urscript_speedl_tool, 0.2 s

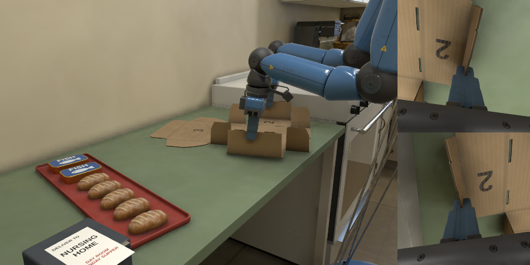R 289 321 1418, -10 99 3, -30 0 -95, 2. L 154 320 993, -10 99 4, -31 1 -95, 2. Base. Camera 1172, -1 30 95, 100 2 0

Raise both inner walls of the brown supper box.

speedl(in_tool([-0.004, 0.017, -0.033, 0.09, 0.00, -0.01]), a=5) # right
rq_move(254) # right
speedl(in_tool([-0.006, -0.013, -0.032, -0.10, 0.00, 0.00]), a=5) # left
rq_move(254) # left
set_base([0.000, 0.000, 0.00])
